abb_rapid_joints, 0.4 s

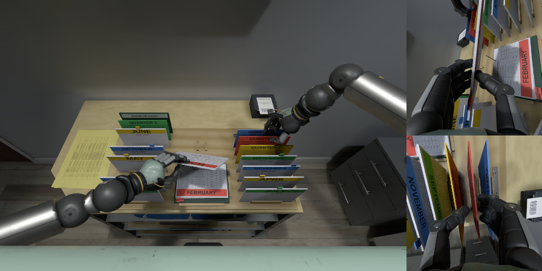R joints 61 54 -68 91 -73 -6 121, 559 -271 178, 11 29 -95, 99 -3 11, 17, tips 0 -18 145, 23 16 146, 0 16 146, -23 17 146. L joints 4 63 -56 133 4 -21 69, 416 75 219, 61 -66 -44, -62 -6 -78, 0, tips 0 8 144, 23 -7 146, 0 -7 146, -23 -6 146. Torso joints 897. Base. Head 0 55. Camera 127 0 793, 57 0 -82, 0 -100 0
T_ROB_R: MoveAbsJ [60.7,53.7,-67.6,90.7,-73.3,-6.1,121.4], vmax, fine, tool0;
T_ROB_R: g_MoveTo 16.7;
T_ROB_R: Set_thumb [0.0,-18.0,145.1];
T_ROB_R: Set_index [23.0,15.8,146.5];
T_ROB_R: Set_middle [0.0,16.4,146.3];
T_ROB_R: Set_ring [-23.0,16.6,146.3];
T_ROB_L: MoveAbsJ [4.0,63.0,-55.6,133.3,3.9,-21.1,69.3], vmax, fine, tool0;
T_ROB_L: g_MoveTo 0.0;
T_ROB_L: Set_thumb [0.0,8.0,143.8];
T_ROB_L: Set_index [23.0,-7.4,146.2];
T_ROB_L: Set_middle [0.0,-6.9,145.6];
T_ROB_L: Set_ring [-23.0,-6.1,146.0];
Set_torso [896.9];
Set_base [0.0,0.0,0.0];
Set_head [0.0,55.0];

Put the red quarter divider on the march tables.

T_ROB_R: g_MoveTo 17.3;
T_ROB_R: Set_thumb [0.0,-18.2,145.2];
T_ROB_R: Set_index [23.0,15.9,146.4];
T_ROB_R: Set_middle [0.0,17.0,146.1];
T_ROB_R: Set_ring [-23.0,17.0,147.1];
T_ROB_L: MoveAbsJ [-6.7,51.3,-60.6,124.5,27.6,-9.0,40.1], vmax, fine, tool0;
T_ROB_L: Set_thumb [0.0,-21.1,124.4];
T_ROB_L: Set_index [23.0,10.1,137.5];
T_ROB_L: Set_middle [0.0,9.0,138.6];
T_ROB_L: Set_ring [-23.0,10.9,137.0];
Set_base [-0.1,-0.1,0.0];
